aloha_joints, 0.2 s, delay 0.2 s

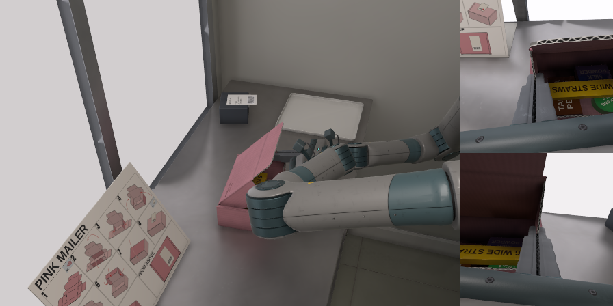R joints 5 28 -36 118 -35 -47 63, 636 -189 109, 98 5 -20, 4 -100 -6, 2. L joints 77 14 -111 117 20 -101 122, 612 24 135, 79 10 -60, 17 -98 5, 2. Torso joints 782. Base. Camera 304 963 1051, 30 -73 -61, -93 -35 -4
[1.345, 0.245, -1.939, 2.051, 0.349, -1.759, 2.125, 0.01, 0.084, 0.481, -0.621, 2.055, -0.603, -0.828, 1.101, 0.01, 0.782, 0.000, 0.000, 0.000]

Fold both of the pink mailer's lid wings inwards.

[1.307, 0.218, -2.006, 2.044, 0.222, -1.817, 2.179, 0.00, 0.009, 0.425, -0.568, 1.981, -0.818, -0.675, 1.221, 0.00, 0.782, 0.000, 0.000, -0.001]
